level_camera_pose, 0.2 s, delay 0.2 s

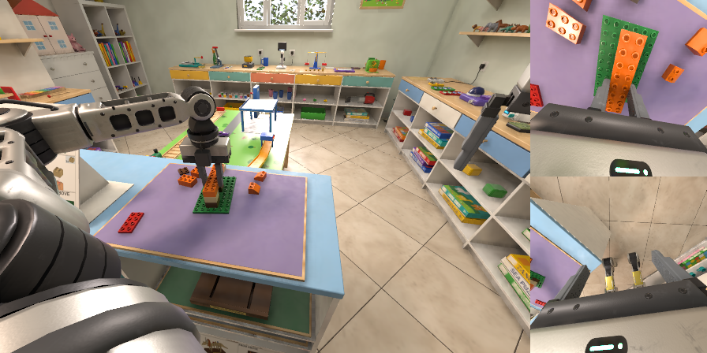R 315 145 199, 0 100 0, 76 0 -65, 110. L -143 338 444, 0 100 1, 100 0 -1, 31. Base. Head 40 36. Camera 408, 0 59 81, 100 0 0
R579536300500600500576500435110 L464584361500600501600500499031 B500500500 E500500

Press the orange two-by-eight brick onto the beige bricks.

L464585361500600500600500499046 E499500
